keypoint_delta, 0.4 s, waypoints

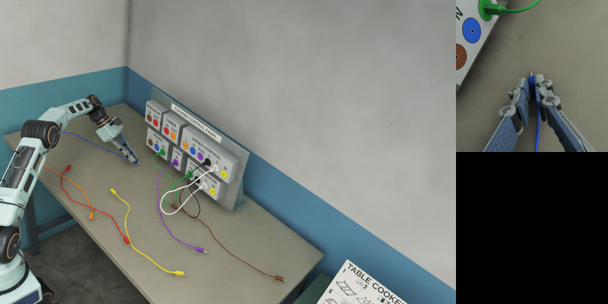R -216 1046 1339, 69 70 -17, -23 -1 -97, 10. Base. Camera 1072, 12 57 81, 98 -20 0

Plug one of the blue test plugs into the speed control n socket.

R509421459499500518510500536
